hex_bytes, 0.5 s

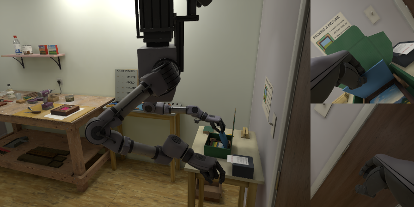R 224 589 735, 38 91 -18, 83 -42 -37, 28, tips 15 26 125, 22 68 125, 5 68 125, -11 40 66, -27 38 59. L 424 668 1324, 47 86 -19, -78 50 37, 0, tips 15 -39 124, 21 -51 126, 5 -51 125, -12 -42 56, -28 -39 51. Base. Camera 811, -1 32 95, 100 4 0

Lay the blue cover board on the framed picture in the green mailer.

800800800800800800B5A8008008008008008008008008008008008008008008008097E0854800800800FFD7F08BC85E80D7898358007A48317FD7E97FA7FD7F4801800800800
